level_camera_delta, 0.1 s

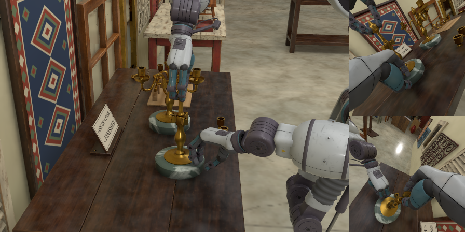R 26 483 1189, 0 100 1, -27 1 -96, 20, tips 21 37 153, 30 79 155, 6 77 154. L 98 693 1137, -32 92 22, 74 39 -55, 14, tips 21 -41 153, 30 -76 155, 6 -75 155. Camera 741, 0 43 90, 100 -1 0

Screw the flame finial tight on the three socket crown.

R500500498500534500485t502515496i499491498m500495498 L501511499499500497498t500500500i500501500m500503501
